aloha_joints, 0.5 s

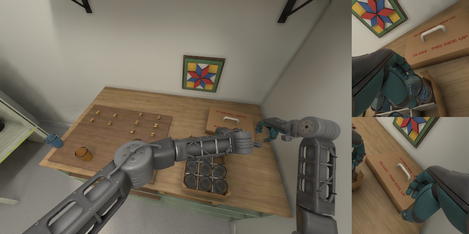R joints 40 19 -4 83 33 -87 -19, 665 -299 1035, 0 0 -100, 92 40 0, 34, tips 15 22 124, 23 71 125, 6 71 125, -10 41 67. L joints 75 -10 -88 56 37 -83 89, 618 -124 971, 1 1 -100, -95 -32 -1, 46, tips 15 -15 124, 24 -76 125, 6 -76 125, -11 -44 55. Torso joints 413. Base. Camera 235 19 1574, 62 16 -76, 24 -97 0
[1.302, -0.173, -1.541, 0.970, 0.652, -1.450, 1.545, 0.48, 0.015, -0.015, 0.124, 0.024, -0.076, 0.125, 0.006, -0.076, 0.125, -0.011, -0.044, 0.055, 0.696, 0.336, -0.072, 1.442, 0.584, -1.512, -0.327, 0.35, 0.015, 0.022, 0.124, 0.023, 0.071, 0.125, 0.006, 0.071, 0.125, -0.010, 0.041, 0.067, 0.413, 0.000, 0.000, 0.000]

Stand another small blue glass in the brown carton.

[1.260, -0.186, -1.559, 0.929, 0.621, -1.406, 1.555, 0.33, 0.016, -0.030, 0.122, 0.024, -0.070, 0.124, 0.006, -0.068, 0.123, -0.011, -0.044, 0.055, 0.696, 0.336, -0.072, 1.442, 0.584, -1.512, -0.327, 0.35, 0.015, 0.022, 0.124, 0.023, 0.071, 0.125, 0.006, 0.071, 0.125, -0.010, 0.041, 0.067, 0.413, 0.000, 0.000, 0.000]
